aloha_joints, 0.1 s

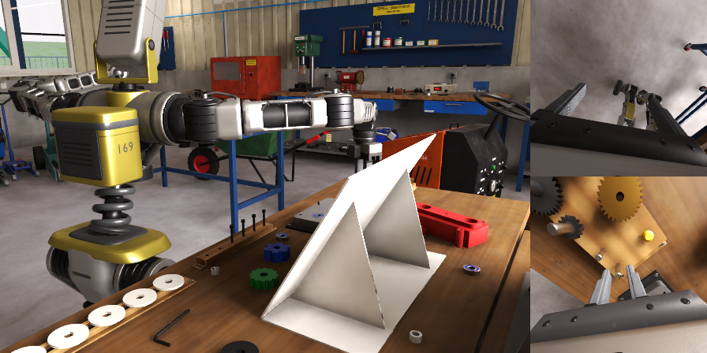R joints 94 58 -101 65 -85 84 -137, 511 -456 64, 0 0 -100, -60 -80 0, 28. L joints 123 79 -105 123 -75 102 -125, 330 329 186, 0 0 -100, 18 -98 0, 110. Torso joints 380. Base. Camera -753 -811 412, 85 47 -25, 48 -88 -2
[2.153, 1.387, -1.827, 2.141, -1.309, 1.775, -2.188, 1.00, 1.638, 1.015, -1.761, 1.127, -1.486, 1.465, -2.390, 0.25, 0.380, 0.000, 0.000, 0.000]

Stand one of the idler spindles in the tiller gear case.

[2.153, 1.388, -1.827, 2.142, -1.309, 1.775, -2.188, 1.00, 1.618, 1.013, -1.762, 1.126, -1.487, 1.444, -2.390, 0.25, 0.380, 0.000, 0.000, 0.000]
